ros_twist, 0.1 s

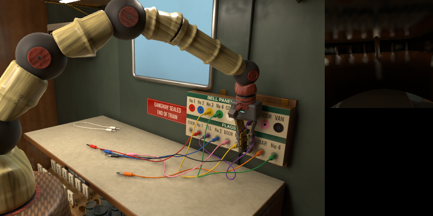R 807 -81 122, 19 6 -98, 32 -95 0, 14. Base. Camera 156 -710 486, 43 87 -25, 90 -44 1

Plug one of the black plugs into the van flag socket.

twist: {linear: {x: 0.000, y: 0.000, z: 0.000}, angular: {x: 0.00, y: 0.00, z: 0.00}}
gripper: {position: 0.028}
cmd_vel: {linear: {x: 0.000, y: 0.000}, angular: {z: 0.00}}
